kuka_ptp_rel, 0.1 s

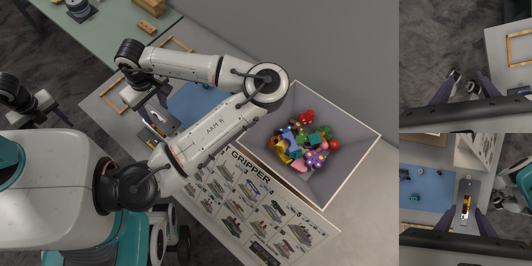R joints 113 59 -101 133 -75 88 27, 324 -214 196, 1 1 -100, -72 69 0, 58. L joints 112 39 -116 131 -84 71 -51, 319 140 120, 0 0 -100, 67 -74 0, 70. Torso joints 365. Base. Camera -83 -388 900, 42 5 -90, -2 -100 -7

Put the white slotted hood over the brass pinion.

R: PTP_REL {A1 -0.37, A2 0.40, A3 -0.40, A4 0.41, A5 -0.72, A6 -0.39, A7 -0.02}
R: GRIP(47.5)
L: PTP_REL {A1 0.00, A2 -0.12, A3 0.01, A4 0.10, A5 -0.07, A6 -0.01, A7 0.23}
